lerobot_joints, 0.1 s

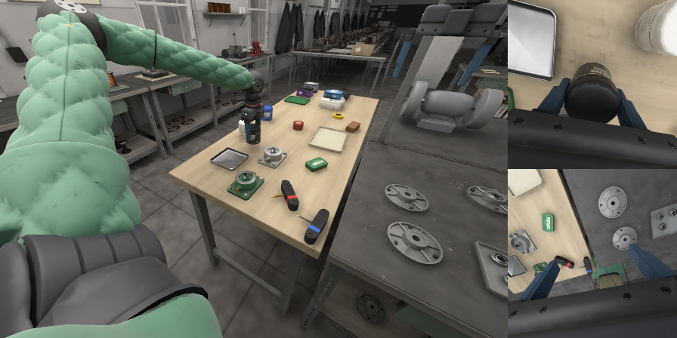R joints 101 19 -68 90 -79 115 -105, 742 39 382, 0 0 -100, 0 -100 0, 110. L joints -40 121 26 101 111 -69 120, 737 542 80, -1 0 -100, 100 9 -1, 68. Torso joints 511. Base. Camera 131 58 482, 62 49 -62, 62 -79 0
{"right_j1.pos": 101.3, "right_j2.pos": 19.3, "right_j3.pos": -67.8, "right_j4.pos": 89.8, "right_j5.pos": -78.8, "right_j6.pos": 115.3, "right_j7.pos": -105.0, "right_grip.pos": 100, "left_j1.pos": -39.7, "left_j2.pos": 121.1, "left_j3.pos": 25.7, "left_j4.pos": 100.7, "left_j5.pos": 110.7, "left_j6.pos": -68.9, "left_j7.pos": 119.5, "left_grip.pos": 61, "t1.pos": 510.8, "forward.pos": 0.0, "left.pos": 0.0, "turn_left.pos": 0.0}

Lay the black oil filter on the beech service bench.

{"right_j1.pos": 101.2, "right_j2.pos": 19.4, "right_j3.pos": -67.8, "right_j4.pos": 89.9, "right_j5.pos": -78.8, "right_j6.pos": 115.3, "right_j7.pos": -104.9, "right_grip.pos": 100, "left_j1.pos": -41.9, "left_j2.pos": 120.6, "left_j3.pos": 26.2, "left_j4.pos": 101.0, "left_j5.pos": 109.4, "left_j6.pos": -67.4, "left_j7.pos": 119.6, "left_grip.pos": 52, "t1.pos": 511.5, "forward.pos": -0.1, "left.pos": 0.0, "turn_left.pos": 0.0}
